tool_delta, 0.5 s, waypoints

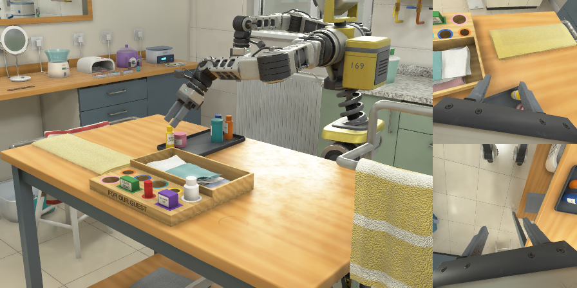R 103 370 2030, 0 100 0, -29 -1 -96, 75. L -140 430 1569, -60 77 -22, -35 0 94, 60. Base. Camera 553, 0 31 95, 100 -1 0

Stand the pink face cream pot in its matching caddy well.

R500500500 L450580489492501510500 B500500500
